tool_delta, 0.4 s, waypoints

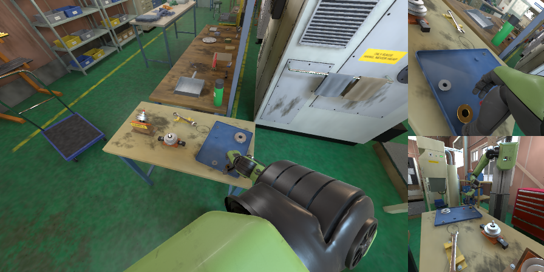R 143 698 322, 0 100 0, -9 0 100, 60, tips 15 8 125, 24 83 125, 7 83 125, -10 40 66. Base. Head -32 54. Camera 1614, 0 80 59, 100 0 0

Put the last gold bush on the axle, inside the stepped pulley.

R500500529500500494478t500517498i500490499m500490498r500500498 B500500500 E502500
